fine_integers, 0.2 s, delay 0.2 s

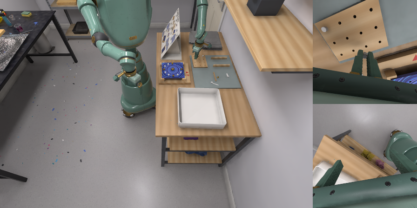R 598 -153 1058, 0 0 -100, -89 -45 0, 110. L 325 480 875, -1 1 -100, 55 -84 -1, 11. Base. Camera 1249 -270 1797, -54 22 -82, 39 92 -2
59838,-15296,105801,26716,-16473,67,11000,32489,48045,87488,-30015,-8970,180,1078,0,0,0

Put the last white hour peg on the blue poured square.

59840,-15306,105829,26693,-16497,71,11000,32241,38652,89458,-31379,-626,263,573,4,15,1
